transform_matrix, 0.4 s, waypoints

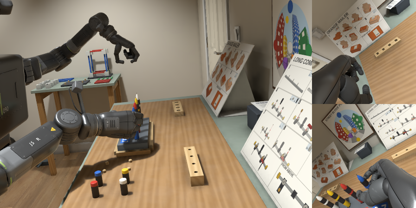R 490 -83 110, 29 92 -26, 95 -30 1, 13, tips 15 27 124, 15 66 125, 7 44 74, -10 40 66, -22 39 60. L 443 417 215, 0 0 -100, -100 0 0, 15, tips 17 -26 107, 17 -68 108, 6 -43 74, -9 -40 66, -21 -39 59. Base. Camera 580 -996 371, -2 97 -24, 100 0 -10
right matrix: 0.068 0.955 0.289 0.490 0.253 -0.296 0.921 -0.083 0.965 0.010 -0.261 0.110; gripper: 0.013; thumb: 0.015 0.027 0.124; index: 0.015 0.066 0.125; middle: 0.007 0.044 0.074; ring: -0.010 0.040 0.066; little: -0.022 0.039 0.060
left matrix: -0.003 -1.000 0.003 0.443 -1.000 0.003 -0.002 0.417 0.002 -0.003 -1.000 0.215; gripper: 0.015; thumb: 0.017 -0.026 0.107; index: 0.017 -0.068 0.108; middle: 0.006 -0.043 0.074; ring: -0.009 -0.040 0.066; little: -0.021 -0.039 0.059
base: 0.000 0.000 0.000

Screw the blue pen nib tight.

right matrix: 0.025 0.997 0.078 0.490 0.276 -0.081 0.958 -0.084 0.961 -0.002 -0.277 0.111; middle: 0.006 0.043 0.074; little: -0.021 0.039 0.059
left matrix: -0.003 -1.000 0.003 0.443 -1.000 0.003 -0.002 0.418 0.002 -0.003 -1.000 0.215
